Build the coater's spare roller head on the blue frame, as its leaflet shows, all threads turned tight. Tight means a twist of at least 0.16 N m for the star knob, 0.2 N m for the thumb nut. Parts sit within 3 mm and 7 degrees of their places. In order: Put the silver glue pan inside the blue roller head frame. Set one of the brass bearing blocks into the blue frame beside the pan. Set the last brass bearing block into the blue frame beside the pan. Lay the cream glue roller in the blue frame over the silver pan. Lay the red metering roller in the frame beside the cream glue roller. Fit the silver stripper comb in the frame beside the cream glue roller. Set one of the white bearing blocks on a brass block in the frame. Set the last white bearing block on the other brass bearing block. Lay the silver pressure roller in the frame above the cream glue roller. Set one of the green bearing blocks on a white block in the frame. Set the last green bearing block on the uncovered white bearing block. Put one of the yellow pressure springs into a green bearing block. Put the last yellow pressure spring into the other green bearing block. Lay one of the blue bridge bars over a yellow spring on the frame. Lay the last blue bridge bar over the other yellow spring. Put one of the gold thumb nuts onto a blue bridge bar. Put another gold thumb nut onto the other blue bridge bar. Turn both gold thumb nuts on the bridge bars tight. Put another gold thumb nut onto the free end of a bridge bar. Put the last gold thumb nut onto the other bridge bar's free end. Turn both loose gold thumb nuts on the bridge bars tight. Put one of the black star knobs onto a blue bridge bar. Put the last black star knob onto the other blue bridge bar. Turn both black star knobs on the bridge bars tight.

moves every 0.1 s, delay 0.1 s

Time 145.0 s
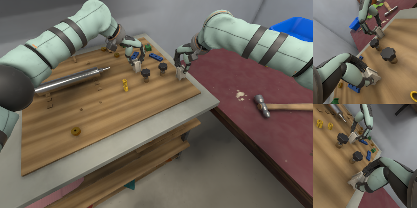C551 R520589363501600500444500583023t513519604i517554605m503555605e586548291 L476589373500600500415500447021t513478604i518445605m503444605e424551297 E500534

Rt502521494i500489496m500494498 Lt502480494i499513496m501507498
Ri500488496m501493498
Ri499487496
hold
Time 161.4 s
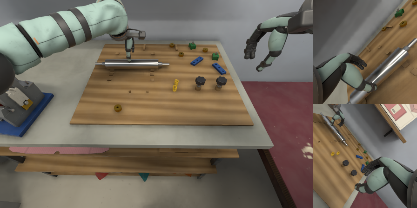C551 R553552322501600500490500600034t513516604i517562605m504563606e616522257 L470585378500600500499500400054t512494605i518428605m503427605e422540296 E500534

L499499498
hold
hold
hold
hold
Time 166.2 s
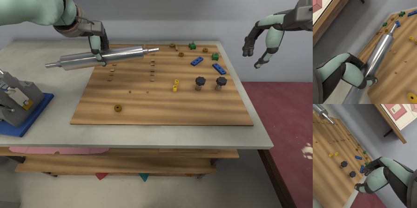C551 R553552324501600500490500600034t513516604i517562605m504563606e616522259 L458560338501600500487500401030t522484604i515440605m503443605e392522277 E500534

L490470469499508500500t496458481e485492480
L493476476499506500500e489493484
L496482483500504500500
L498488490500503500500t497458481m501513495
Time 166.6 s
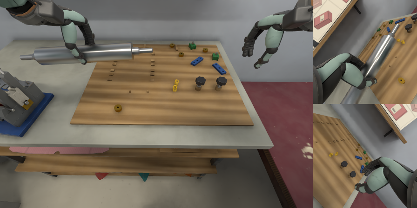C551 R553552325501600500490500600034t513516604i517562605m504563606e616522259 L454550327501600500476500403031t519484604i515439605m503442605e385518267 E500534

L499492496
hold
hold
L500496498
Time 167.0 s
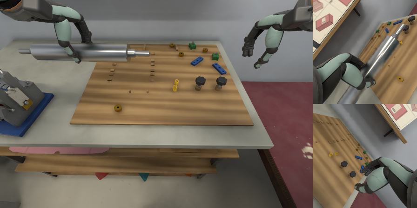C551 R553552325501600500490500600034t513516604i517562605m504563606e616522259 L454549325501600500474500403031t514484604i515439605m502440606e383517265 E500534

Lt501459481m502515493
hold
R501498498
L501496498
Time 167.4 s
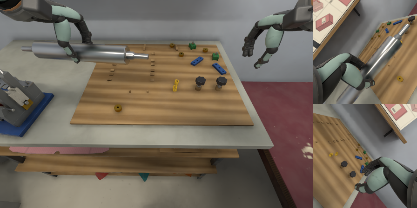C551 R553552324501600500490500600034t513516604i517562605m504563606e616522259 L454549325501600500474500403032t512484604i515439605m504439605e383517265 E500534

hold
hold
hold
B500503500
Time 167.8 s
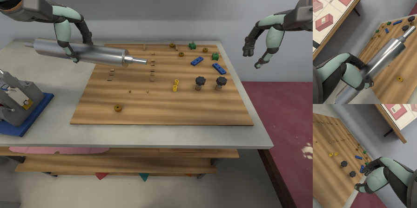C551 R553552324501600500490500600034t513516604i517562605m504563606e616522259 L454549325501600500474500403032t509483604i516439605m504439605e383517265 E500534

B501510502
B503521505
B504532508
B505542510
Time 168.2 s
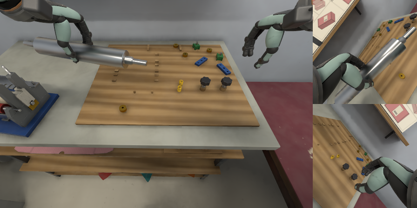C551 R552552325500600500490500600034t513516604i517562605m504563606e615522259 L453549325500600500474500403032t509483604i516439605m504439605e383517266 E500534

B506550512
L498496498 B507557513
L500496498 B507561514
Lt507459481m500517493 B507564515
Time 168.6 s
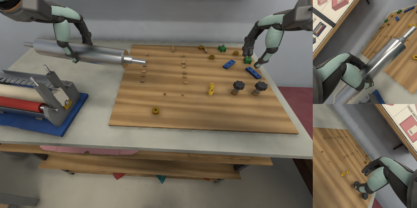C551 R553552324501600500490500600034t513516604i517562605m504563606e619522258 L454549325501600500474500403032t509483604i516439605m504439605e387517265 E500534

B508565516
B508563515
B507559514
B506554513
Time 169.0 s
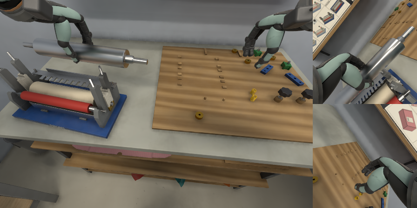C551 R553552324501600500490500600034t513516604i517562605m504563606e620522257 L454549325501600500474500403032t510483604i516439605m503439605e388517265 E500534

B505547511
B504537509
B503527507
Lt507459482 B502517504
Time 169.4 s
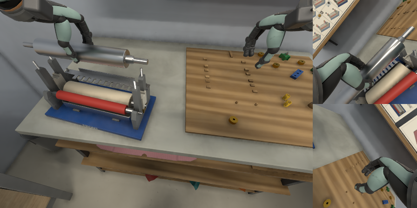C551 R554552324501600500490500600034t513516604i517562605m504563606e619522258 L454549325501600500474500403032t510483604i516439605m503439605e387517265 E500534

hold
hold
hold
hold
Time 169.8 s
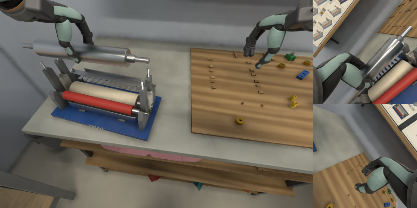C551 R554552324501600500490500600034t513516604i517562605m504563606e616522258 L454549325501600500474500403032t511484604i515439605m503439605e384517265 E500534

hold
hold
hold
hold
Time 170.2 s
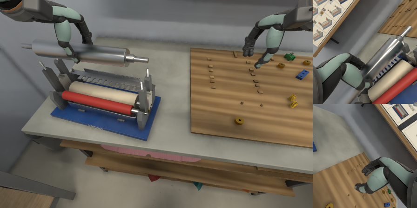C551 R553552324501600500490500600034t513516604i517562605m504563606e616522259 L454549325501600500474500403032t512484604i515439605m503439605e384517265 E500534

L501496498
L502499500500502500500
L503504502500503500500
L505511503501504500500
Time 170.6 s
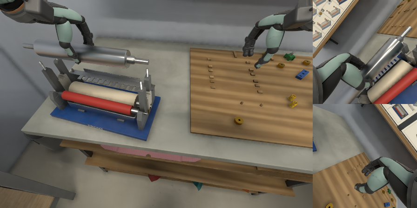C551 R553552324501600500490500600034t513516604i517562605m504563606e616522259 L454550326501600499472500404032t512484604i515439605m503439605e383518266 E500534

L505516503501504501500
L503521502
L501526500500501500500
L500528498
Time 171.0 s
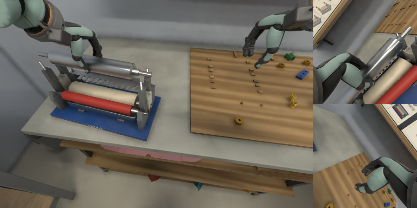C551 R553552324501600500490500600034t513516604i517562605m504563606e616522258 L456560327500600500468500405032t512484604i515439605m503439605e384521268 E500534

L500526497
L500518498
L500509498
L500501498
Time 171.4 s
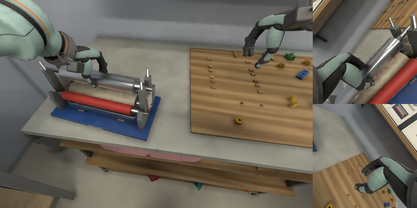C551 R553552324501600500490500600034t513516604i517562605m504563606e616522258 L456571327500600500468500405032t512484604i515439605m503440605e382526269 E500534

hold
hold
hold
L500496499
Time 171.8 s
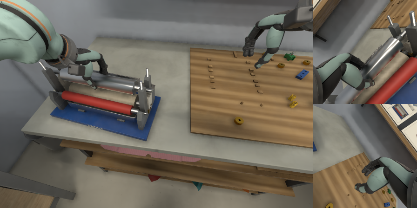C551 R553552324501600500490500600034t513516604i517562605m504563606e616522259 L456572327500600500468500405032t512484604i515439605m503440605e382527269 E500534

L500495499
L500495499
hold
hold
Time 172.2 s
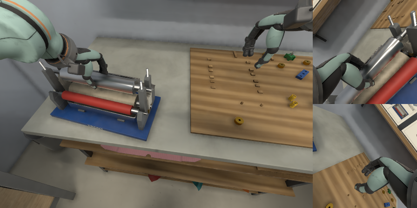C551 R553552324501600500490500600034t513516604i517562605m504563606e616522259 L456572327500600500468500405032t512484604i515439605m503440605e382527269 E500534

L500500499m500516494
L500504499
L500506498
L500506498
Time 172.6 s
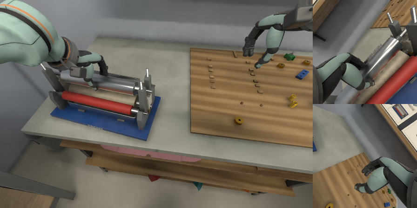C551 R553552324501600500490500600034t513516604i517562605m504563606e616522259 L456574327500600500468500405032t512484604i515439605m502440605e382528269 E500534

L500502498501501500500i502530488m502515495
hold
L500496498500500500500
hold
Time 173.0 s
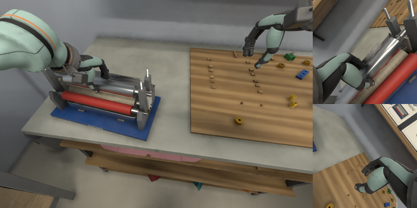C551 R553552324501600500490500600034t513516604i517562605m504563606e616522259 L456576327500600500467500406032t512484604i515439605m502440605e382529269 E500534

L500498499t503468489i502525491m501512496
Lt501488498i501508499m500504499
Lt500501500i499499500m500499500
Lt500501500i498498500
Lt500501500i499498500m500498500
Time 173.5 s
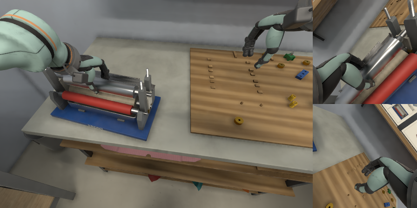C551 R553552325501600500490500600034t513516604i517562605m504563606e616522259 L456577328500600500467500405035t512486605i516438606m502438606e382529270 E500534

Lt500501500i499498500m500498500
Lt500505499i500495499m500494499
Lt501510499i501490499m501490499
Lt501507500i502493500m501493500
Lt501503500i502497500m501497500
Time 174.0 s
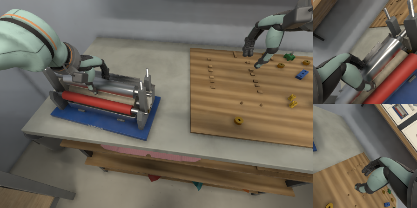C551 R553552325501600500490500600034t513516604i517562605m504563606e616522259 L456576328500600500467500405046t512491604i515432605m502433605e382529270 E500534

Lt501499500
R500496499 L500496499t500498500i501501500
R501495500500498500500 L500493499t500498500
R504495504500492500500 L498488500500501500500
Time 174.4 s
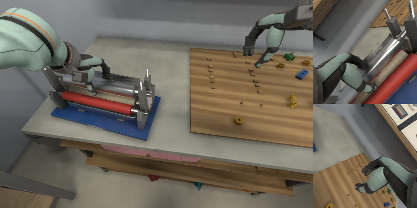C551 R553552325501600500490500599034t513516604i517562605m504563606e616522259 L456576328500600500467500405051t513493604i517429605m503429605e382529270 E500534

R509497508500486500500 L494483502500504500500
R514499514500478500500 L488479507500508500500
R518500519500470501500 L481476511500512500500
R520500521501467501500 L474472515500517500500
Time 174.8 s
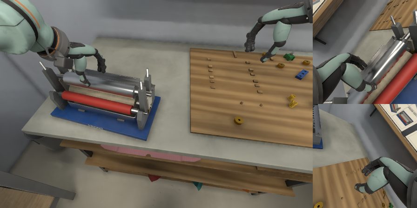C551 R558551330501600499463501593034t513516604i517562605m504563606e617525258 L452568330500600500459500409050t513492604i517429605m503429605e380528268 E500534

R520500520501468500500 L470468518500520500500
R516500516501473500500 L471469516500519500500
R511500511501480500500 L476475513501515500500
R506499505501489500500 L483482509501511501500
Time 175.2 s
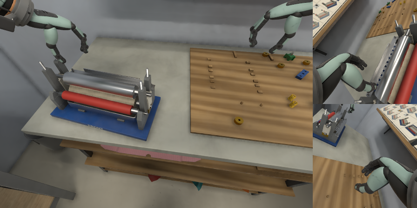C551 R566552338499600500427500568034t513516604i517562605m504563606e617530261 L440556337501600499436500423050t513492604i517429605m503429605e378527264 E500534

R502499501500496499500 L490488504500507501500
L496494501
R500498499
hold
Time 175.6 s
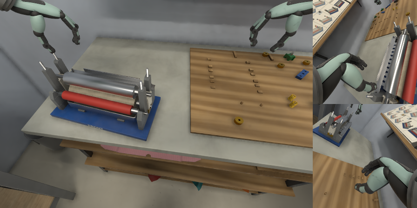C551 R567552340500600500423500563034t513516604i517562605m504563606e616531264 L436552340500600500429500429050t513492604i517429605m503429605e379527266 E500534

hold
L500498498
hold
hold
R499498499
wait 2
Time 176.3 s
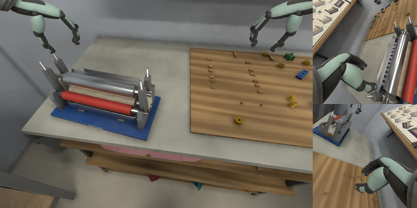C551 R567552340500600500423500563034t513516604i517562605m504563606e615531264 L436552340500600500429500429050t513492604i517429605m503429605e379527266 E500534

R500499499
hold
B501498500
B503490498
B506480495
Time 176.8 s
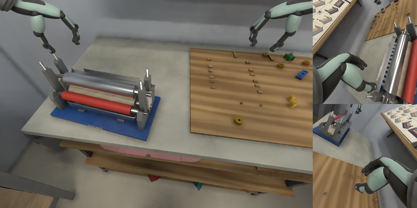C551 R567552340500600500423500563034t513516604i517562605m504563606e616531264 L436552340500600500429500429050t513492604i517429605m503429605e379527266 E500534

B510470492
B513461490
R504500500500500501500 B516453488
B518446486
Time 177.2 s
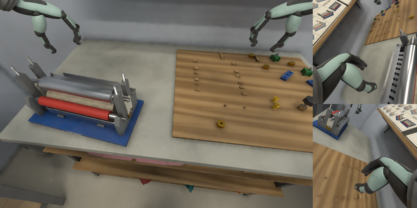C551 R567552340500600500423500563034t513516604i517562605m504563606e613531264 L436552340500600500429500429050t513492604i517429605m503429605e377527265 E500534

B519442485
B519439485
B520438485
B520439484
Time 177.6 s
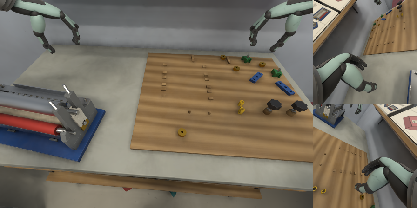C551 R567552340500600500423500563034t513516604i517562605m504563606e612531263 L436552340500600500429500429050t513492604i517429605m503429605e375527264 E500534

B519442485
L499499499 B517446486
B515453488
B513461490
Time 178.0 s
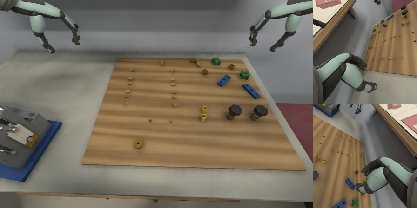C551 R566552339499600500423500563034t513516604i517562605m504563606e612531263 L436552339500600499429499429050t513492604i517429605m503429605e375527263 E500534

B510469492
B507479495
B504490497
hold
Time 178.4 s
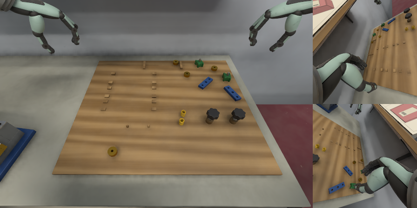C551 R566552339499600500423500563034t513516604i517562605m504563606e613531263 L435552339499600500429499429050t513492604i517429605m503429605e377527265 E500534

hold
hold
hold
hold
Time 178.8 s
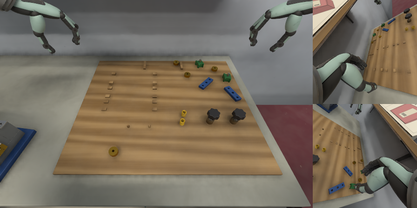C551 R567552340500600500423500563034t513516604i517562605m504563606e616531264 L436552340500600500429500429050t513492604i517429605m503429605e380527266 E500534

hold
hold
hold
hold
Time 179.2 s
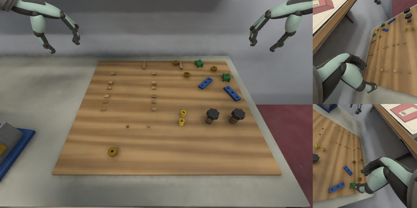C551 R567552340500600500423500563034t513516604i517562605m504563606e615531264 L436552340500600500429500429050t513492604i517429605m503429605e379527266 E500534

R500499499
R500504498500498500500t500496500i500504500m500504500
R500511497500494500500
R499522495500489500500t500497500
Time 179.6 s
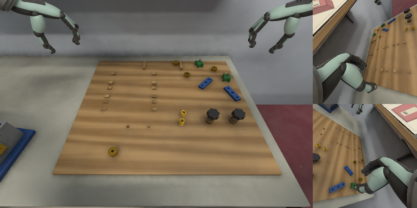C551 R567554339500600500421500561037t513515604i517564606m504564606e616532264 L436552340500600500429500429050t513492604i517429605m503429605e379527266 E500534

R498534494500485500500
R498545493500480500500
R498551494500477500500
R499547503500480500500
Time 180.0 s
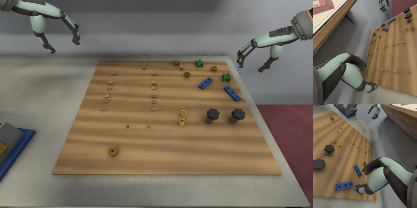C551 R566571337500600500408500539041t512513604i517566605m504567606e617539264 L436552340500600500429500429050t513492604i517429605m503429605e379527266 E500534

R499537514500484500500
R498524528501488500500
R499513538501493500500
R499504539
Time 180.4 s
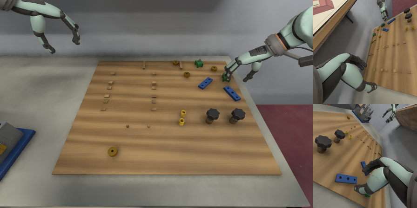C551 R565586346499600500401499517041t512513604i517566605m504567606e611549273 L436552340500600500429500429050t513492604i517429605m503429605e379527266 E500534

R499499533
R499499521
R500501509
R500500503
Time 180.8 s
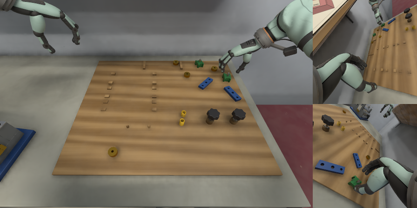C551 R565588359499600500401499516041t512513604i517566605m504567606e597551285 L436552339500600500429500429050t513492604i517429605m503429605e379527265 E500534

R500499500
hold
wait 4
R501498498
hold
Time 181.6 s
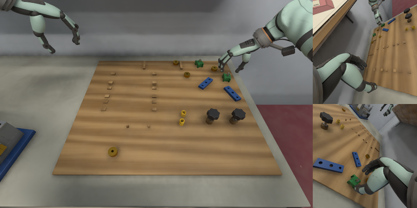C551 R565588360500600500401500516041t512513604i517566605m504567606e595551286 L436552340500600500429500429050t513492604i517429605m503429605e379527265 E500534

hold
hold
R500501499500500499500
R500505499
R500510499
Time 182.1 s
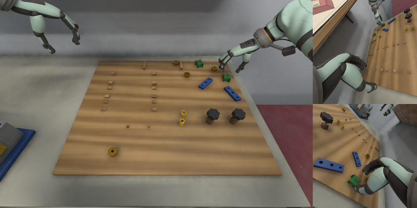C551 R566589360500600500401500516041t512513604i517566605m504567606e595551286 L436552340500600500429500429050t513492604i517429605m503429605e379527265 E500534

R500513499
R500512498
R499509498
R499504498
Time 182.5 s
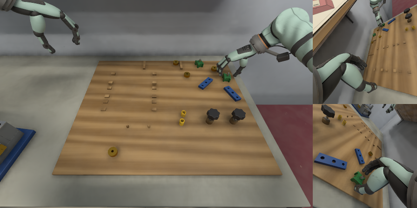C551 R566594360500600500401500516041t512513604i517566605m504567606e595554286 L436552340500600500429500429050t513492604i517429605m503429605e379527265 E500534

hold
hold
Rt500503500i500497500m500496499
Rt500506500i500495500m500494499
Ri500495500
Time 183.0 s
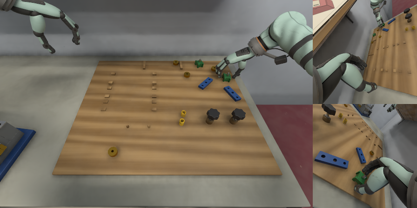C551 R566596360501600500401500516040t513513604i517566605m504566606e595555286 L436552340500600500429500429050t513492604i517429605m503429605e379527265 E500534

Rt500505500i500494500m500495500
Rt500504500i500494500m500496500
Rt500504500i500494500m500496500
Rt500504500i500494500m500496500
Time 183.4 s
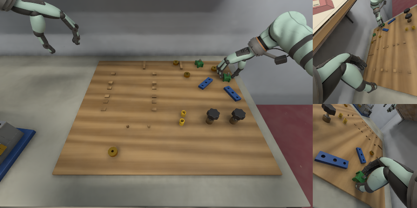C551 R566596360501600500401500516027t513519604i517559606m504559605e595555286 L436552340500600500429500429050t513492604i517429605m503429605e379527265 E500534

Rt500504500i500494500m500496500
Rt500499500i500499499m500496500
Rt500502499i500497499m499500500
Rt501510498i500493498m500499499
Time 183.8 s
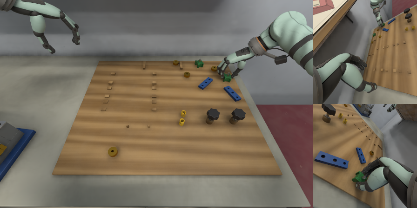C551 R566596360500600500401500516023t513520605i517555606m504556605e595555286 L436552340500600500429500429050t513492604i517429605m503429605e379527265 E500534

Rt502519495i500489497m500497498
Rt502522493i500486495m500494497
Rm500494498
Ri499485495
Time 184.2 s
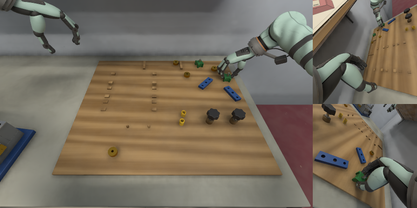C551 R566596360501600500401500516020t513522604i518554605m503556605e595555286 L436552340500600500429500429050t513492604i517429605m503429605e379527265 E500534

R500495498 L501496499
R500492498 L504495498
R500487497 L512496496
R500483493 L523498494
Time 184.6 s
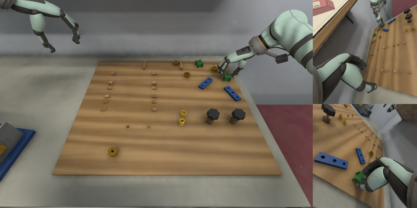C551 R566594360501600500401501516020t513523604i517554606m503556605e595554286 L437551339500600500429500429050t513492604i517429605m503429605e380527266 E500534

R500484483 L536499491
R500488472 L547500489
R499491461 L548500489
R495492455499501501500e532493470 L543500490
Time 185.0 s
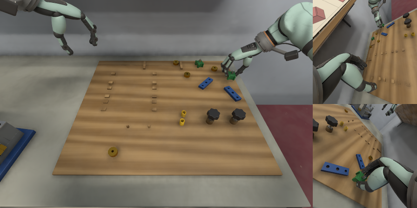C551 R566588353501600501401501516020t513523604i517554606m503556605e603552281 L452552336500600500429499429050t513492604i517429605m503429605e384526271 E500534

R484486459499503501500 L531500492
R473479467499505500500 L519499494
R462471480499507500500 L507499497
R454465491499509501500
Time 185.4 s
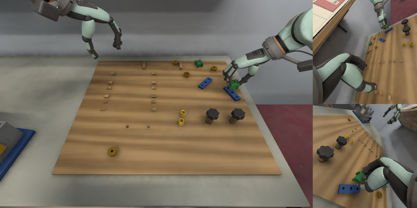C551 R559583337501600500402501521020t513523604i517554606m503556605e614547269 L466552333499600500429499429050t513492604i517429605m503429605e390524276 E500534

R450462495500510501500
R449460496500510501500
R449460497500510501500
R451461497500510501500
